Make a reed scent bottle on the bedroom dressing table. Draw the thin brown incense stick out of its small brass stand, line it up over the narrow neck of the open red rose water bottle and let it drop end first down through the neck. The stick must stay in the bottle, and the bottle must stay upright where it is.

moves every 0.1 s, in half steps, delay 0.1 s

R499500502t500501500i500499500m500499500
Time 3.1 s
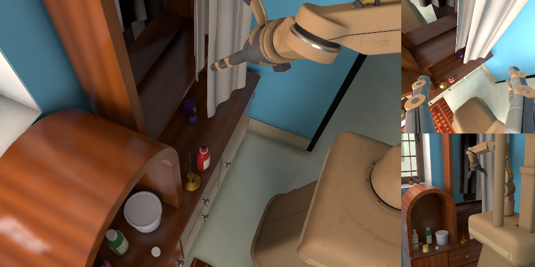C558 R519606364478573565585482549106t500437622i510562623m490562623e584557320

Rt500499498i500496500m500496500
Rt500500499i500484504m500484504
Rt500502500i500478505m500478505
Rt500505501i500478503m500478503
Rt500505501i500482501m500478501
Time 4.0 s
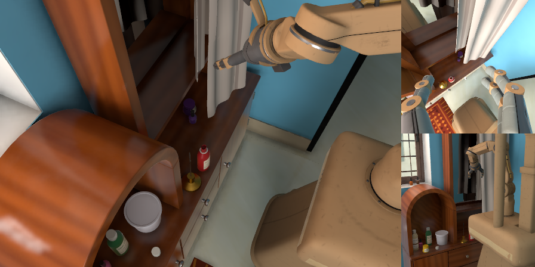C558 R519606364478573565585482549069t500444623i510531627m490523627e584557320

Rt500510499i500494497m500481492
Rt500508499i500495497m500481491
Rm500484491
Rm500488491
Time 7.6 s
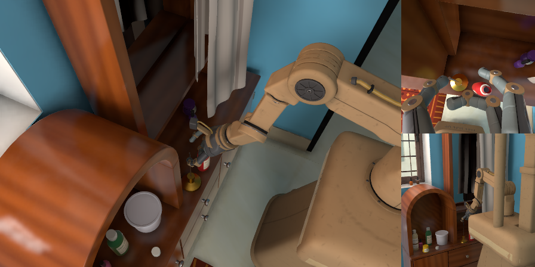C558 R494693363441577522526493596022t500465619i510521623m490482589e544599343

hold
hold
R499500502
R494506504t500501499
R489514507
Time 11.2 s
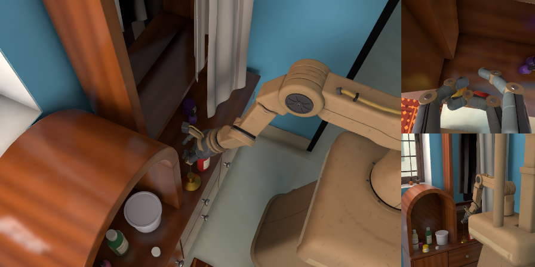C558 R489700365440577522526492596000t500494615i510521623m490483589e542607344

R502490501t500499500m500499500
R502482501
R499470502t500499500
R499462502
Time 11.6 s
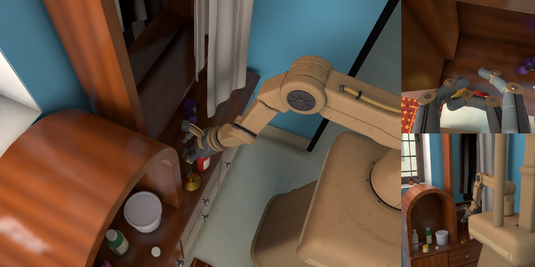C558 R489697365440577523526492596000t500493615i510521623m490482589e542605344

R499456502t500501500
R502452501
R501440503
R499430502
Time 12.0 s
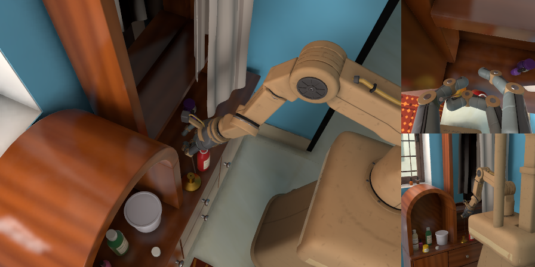C558 R489687365440577523526492596000t500493615i510521623m490482589e544597343

R504426508499502502500
R511430518499506502500
R523452537498512506500
R535478552497516508500
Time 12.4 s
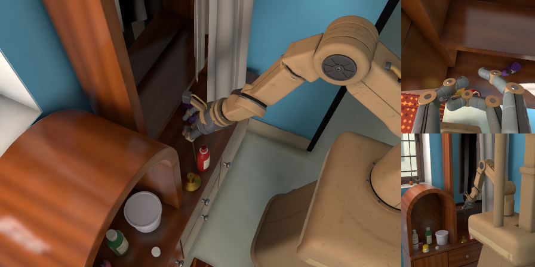C558 R491671368440576524529493595000t500493615i510521623m490482589e550584341

R535494552499516508500
R528502541500514506500
R520504528499510504500
R513502519499506502500
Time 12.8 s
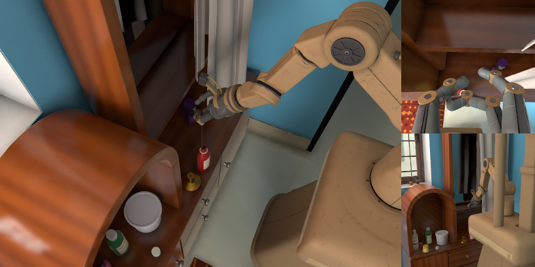C558 R498670378439573530539496592000t500493615i510521623m490482588e554582346

R505502510
hold
hold
hold
R500506500502500501500
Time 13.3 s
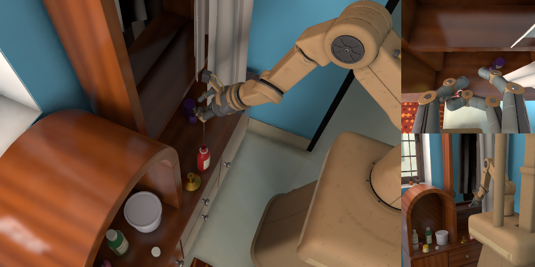C558 R499670379439573531541496591000t500493615i510521623m490482588e555582347

R500516500503500499500
R500520500503500499500
R499522502
R499528502
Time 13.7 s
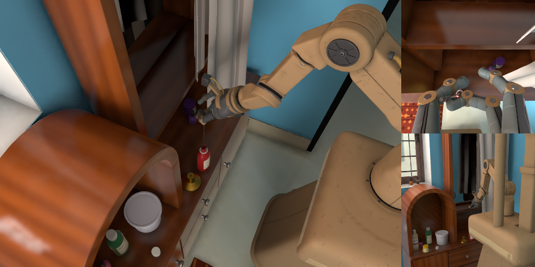C558 R499673379439573532541494591000t500493615i510521623m490482588e553584348

R500536500
R502540501
R499538502
R500532500
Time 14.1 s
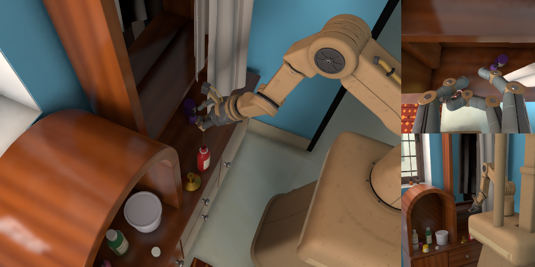C558 R499681379439572532541494591000t500493615i510521623m490482588e551590349

R502522501
R502510501
hold
hold
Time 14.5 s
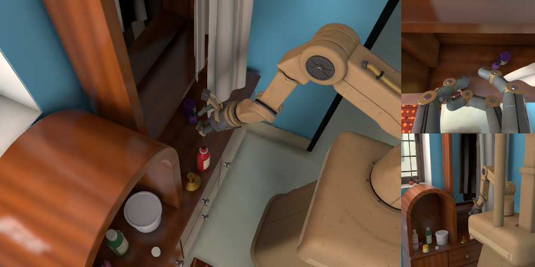C558 R499686379439572532541494591000t500493615i510521623m490482588e549595350

hold
Rt500484506i500497499m500510519
Rt500470509i500488497m500528534
Rt500484506i500484494m500525529
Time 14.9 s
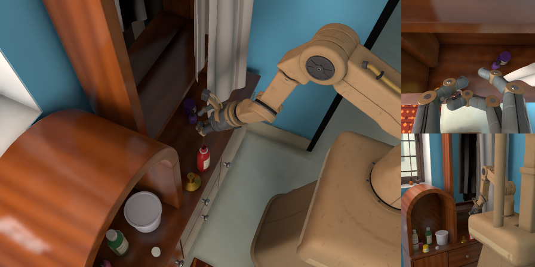C558 R499686379439572532541494591000t500491617i510520623m490483593e549595350

Rt500502500i500488495m500522514
Rt500511497i500495497m500507501
Rt500510497i500500499m500501498
Rt500475500i500523506m500521504
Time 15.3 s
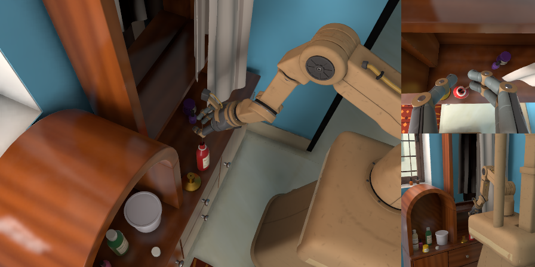C558 R499686379439572532541494591014t500479622i510506618m490509620e549595350

Rt500478501m500521504
R502498501t500488500m500518503
Rt500503499i500507500m500507500
R502498501t500507500i500503500m500503500
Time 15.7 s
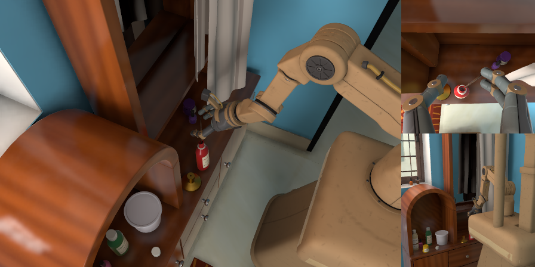C558 R499685379439572532541494591049t500463622i510526623m490526623e549594350

R507494498
R512488496t500503500
R520478492
R525470487
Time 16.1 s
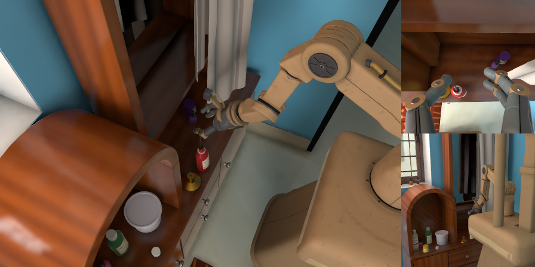C558 R501684378439572532541494591045t500469622i510529623m490529623e550593350

R527468488
R525472489
R517480493
R510488497
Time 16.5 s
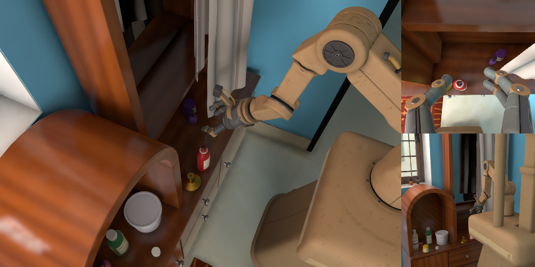C558 R506677376439572532541494591045t500470622i510529623m490529623e553585348

hold
R500500500
hold
hold
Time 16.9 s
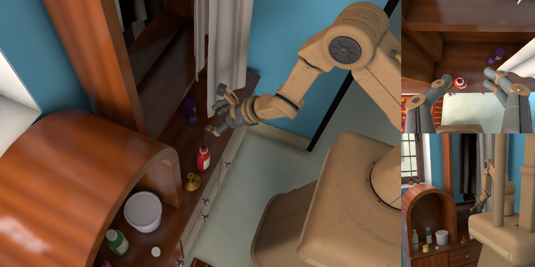C558 R507676375439572532541494591045t500470622i510529623m490529623e554583348

hold
hold
hold
hold
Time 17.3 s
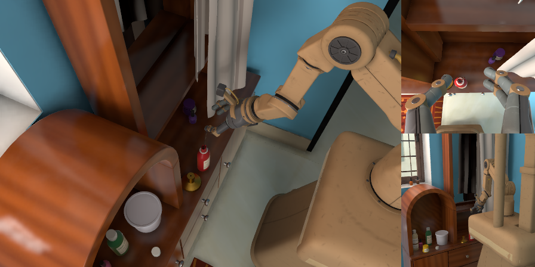C558 R507676375439572532541494591045t500470622i510529623m490529623e554583348

hold
hold
hold
hold
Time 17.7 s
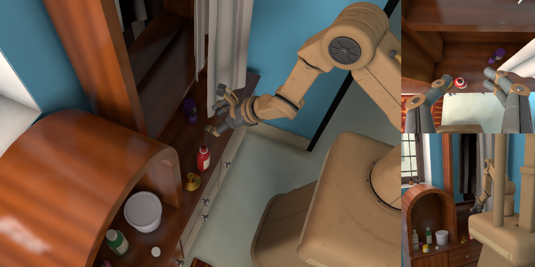C558 R507676375439572532541494591045t500470622i510529623m490529623e554583348

hold
hold
hold
hold
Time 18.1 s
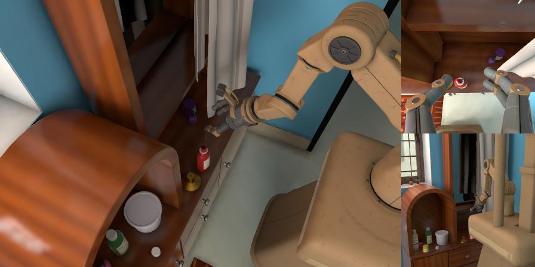C558 R507676375439572532541494591045t500470622i510529623m490529623e554584348

hold
hold
hold
hold
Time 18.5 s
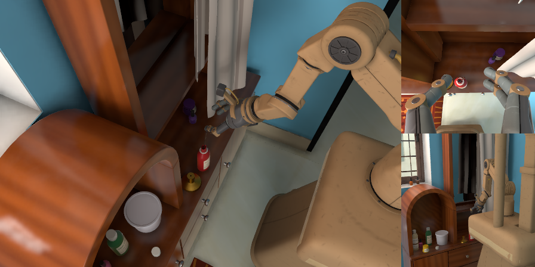C558 R507676375439572532541494591045t500470622i510529623m490529623e554584348

done
